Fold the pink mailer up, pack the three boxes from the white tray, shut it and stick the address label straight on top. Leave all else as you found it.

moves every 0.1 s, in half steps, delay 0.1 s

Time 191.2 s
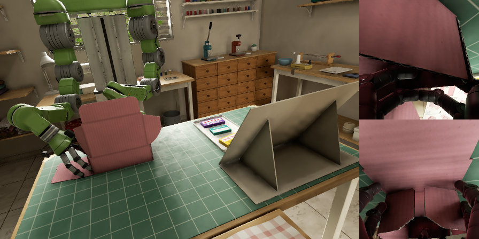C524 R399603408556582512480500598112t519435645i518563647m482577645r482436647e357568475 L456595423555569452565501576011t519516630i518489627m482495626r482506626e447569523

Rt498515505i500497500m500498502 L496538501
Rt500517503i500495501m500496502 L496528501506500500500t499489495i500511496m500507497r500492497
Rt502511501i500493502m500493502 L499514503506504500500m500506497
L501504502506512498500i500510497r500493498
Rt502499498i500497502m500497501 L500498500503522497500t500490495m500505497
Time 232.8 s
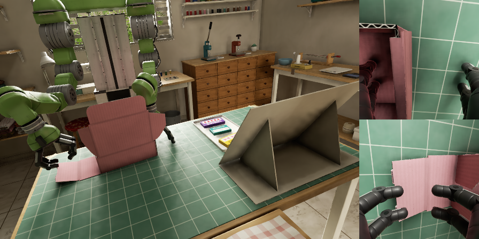C524 R382596399525596512587472542038t518473631i518526630m482526630r482474630e358554465 L459606433501600499591499542126t519574647i518425646m482425647r482574647e451561507

Rt500499500r500499500 Li500510504
L499500498500500500500
Li500511504
R500500500 Lm500502500
L499502504i500499500m500499499
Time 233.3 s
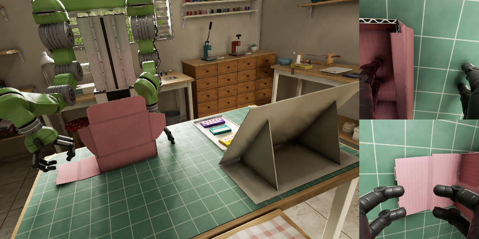C524 R381597398525596513587472541039t518472631i518528630m482528630r482472631e358554465 L459605432498600498591502541126t519574647i518432649m482428647r482574647e452561507

Li500498499
Li500497499
R497500499 L500514506503500490500i500497499
R494502494 L499526509507500485500m500499500
R486514490497500503500 L497532510509498484500i500499500
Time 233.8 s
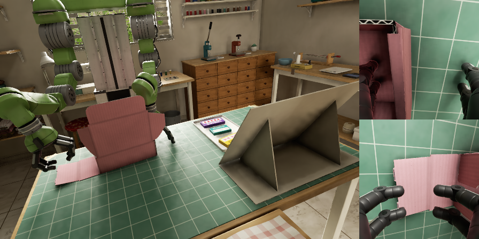C524 R381596398525596512587472541039t518472631i518528630m482528630r482472631e358554465 L459605432502600499591499541126t519574647i518425646m482425646r482574647e451560507

R476532485496500508500 Li500502501
R478544487496500508500 L496532508507500489500m500503501
R488548491496500508500 Li500504502m500504502
R500540500496500508500
R508524506496500506500 Li500505502m500504502
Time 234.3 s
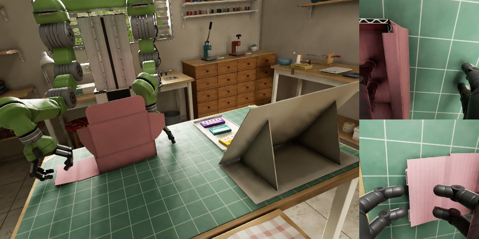C524 R377606396519598510588478542039t518472631i518528630m482528630r482472631e357557465 L459606432501600500591499541126t519574647i518424646m482424646r482574647e451560507

R520510510 Lm500504502
R531504514 Li500505502m500505502
R539500520503500497500
R547498525507500491500 Li500505502
R555496535509500484500t500510498r500510498
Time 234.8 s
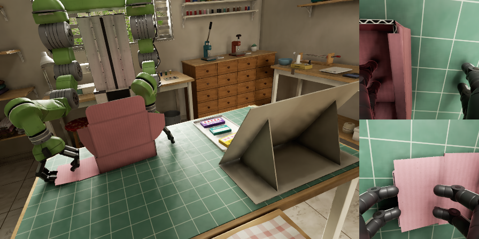C524 R382607398518598508588481543049t518462632i518528630m482528630r482462632e359559467 L458605432502600499591499541126t519574647i518427647m482427647r482574647e451560507

R561494546510500481500t500515497r500515497
R559490553512500479500t500518496r500519497 Li500499501m500499500
R554484555512500479500t500520496r500521496 Li500495500m500498499
R551480554513500478500t500521495r500523495 Li500491499m500498499
R551480552515500478500t500521495r500524495 Li500486497m500498499
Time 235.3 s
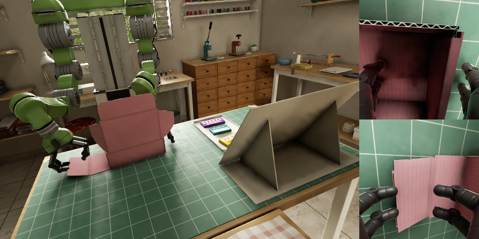C524 R390603406530595512585468541049t518463631i518528630m482528630r482461631e359560472 L459604432501600499591499541119t519574647i518438650m482428648r482574647e451560507

R555484548515498482500t500519496r500523496 Li500480495m500498499
R552486532509500490500t501511499r500513498 Li500478493
R540474516t501503500r500505500 Li500490496
R530482513501500497500t500492503r500501501 Li500495498
R523492511500498500500t500488503r500498502 Li500498499m500505502
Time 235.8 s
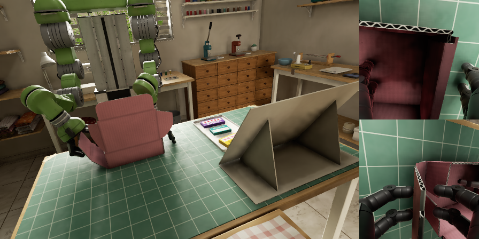C524 R403595416539590518581456539027t519485627i518528630m482528630r482483626e360561475 L460606433501600500591499541126t519574647i518421645m482422645r482574647e451561507

R516500509501498502500t500489503r500495504 Li500499500m500505503
R510504505501500504500r500493505 Li500502501m500505503
Rr500492506 Li500503501
Rr500491506 Li500504501
R503510501r500490506 Li500504501m500504502
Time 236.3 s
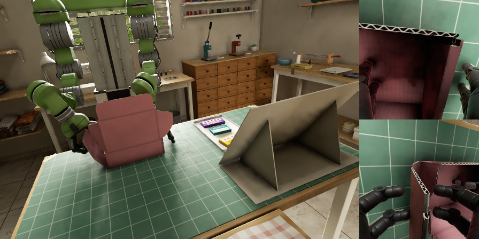C524 R406593417538591517582459539039t519472631i518528630m482528630r482479627e361560476 L459606433503600498591498541126t519574647i518420645m482425646r482574647e451561508

Rr500490506 Li500505502
Rr500491506 Li500506502
Rr500493506 Li500507502
hold
Rr500500502 Li500507503
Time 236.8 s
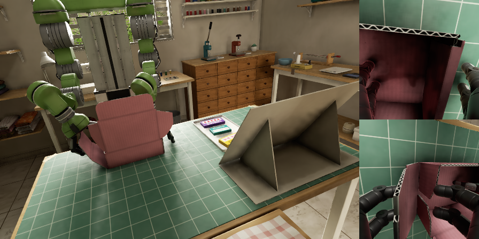C524 R406594418538591518582458539040t519472631i518528630m482528630r482467633e361560476 L459605433503600498591499541126t519574647i518423645m482426647r482574647e451561508

Rr500504498 Li500507503
Rt499501500r500505497 Lm500504502
R499496496499500503500r500504497 Li500508503
R501476496491500516500r500504498 Li500509504
R501458497486500531500r500504498 Lm500504502
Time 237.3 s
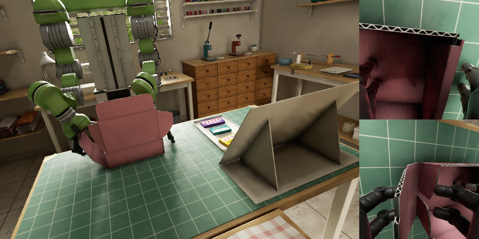C524 R406593418536592517583460540039t518472631i518528630m482528630r482470632e362560476 L459606433502600498591499541126t519574647i518424645m482426647r482574647e451561508

R506452498486500533500 Li500509504
R511456500489500527500r500503498
R517472505489500523500 Li500510504
R522490509492500518500
R529500511494500513500 Li500511504
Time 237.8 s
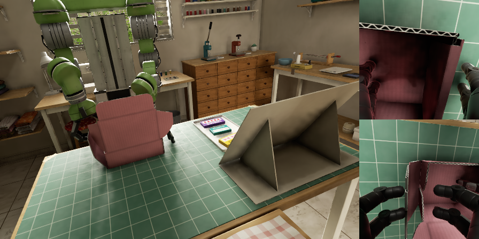C524 R408583419512599505590487543039t518473631i518528630m482528630r482472630e366550478 L459605433502600498591499541126t519574647i518424646m482426647r482574647e451561508

R532504512497500510500r500502500 Li500511504
R534514513498498507500 Li500511504
R534524513498498505500 Li500512504m500503501
R532536512
R527544511
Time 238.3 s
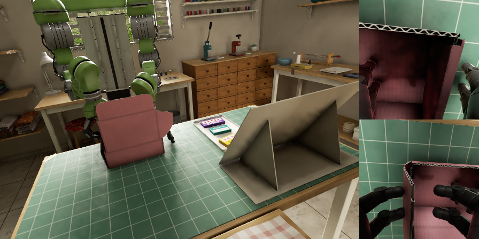C524 R416586423504600502590496543039t518473631i518528630m482528630r482471630e371551479 L459605433502600498591499541126t519574647i518425646m482427647r482574647e451561508

R525552510 Li500512504
R525552510r500508500
R515528507t501504501r500511500
R505504502t500505503r500513499 Lm500499500
R498472501505500496500t500506504r500514499 Lm500498499
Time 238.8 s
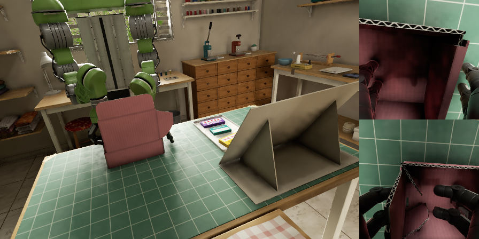C524 R418592423503600501590497543042t518469627i518528630m482528630r482466631e372556479 L458605432502600498591498542126t519574647i518427647m482429648r482574647e451561507

R490446495506500492500t500506503r500515498 Lm500498499
R463430479507500483500t500506501r500515496 Lm500499500
R430438464512500474500
R399462449518500466500t500499499r500507496
R383484440520500461500t500497499r500502498 Li500514505
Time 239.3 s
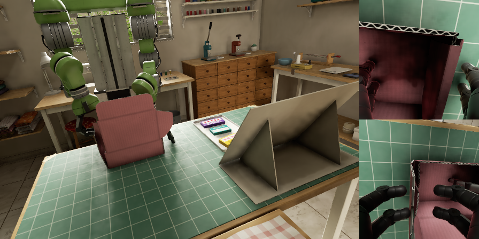C524 R408578419518598508588480543036t518476632i518528630m482528630r482480629e367547478 L459606433502600499591499542126t519574647i518423645m482425646r482574647e451561508

R377506436524500453500r500495501 Li500515505
R388516442524500453500t500498500r500492502
R432512465513500470500r500492502e464468470 Li500515505e494504496
R476506487 Li500515505m500501501
Li500515505
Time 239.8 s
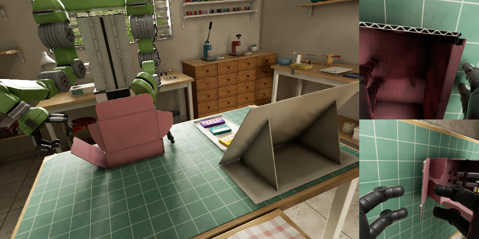C524 R384579407550583524575445537039t518472631i518528630m482528630r482474630e354539468 L458605433502600499591499541126t519574647i518425646m482427647r482574647e451561508

Li500515505
hold
hold
R502502495 Li500516506
R504504494
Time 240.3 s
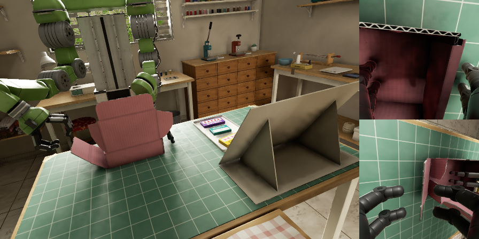C524 R384579407549584523575446537039t518472631i518528630m482528630r482473630e354538468 L458605433502600498591499541126t519574647i518425646m482427647r482574647e451561508

Li500516506m500499500
hold
R501502497
Li500517505
R494508494502500499500
R473524484504500494500
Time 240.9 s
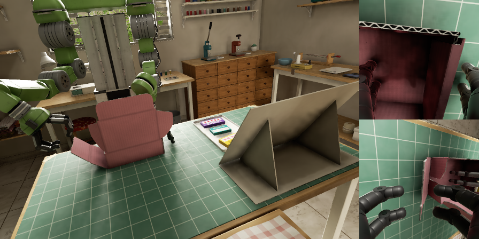C524 R385579407549584523575446537039t518472631i518528630m482528630r482473630e354539468 L459605433501600499591499541126t519574647i518425647m482426647r482574647e451561507

R460540478506500492500
R472554482504500492500 Li500518505
R499556496
R533542514 Lm500498499
R556524527
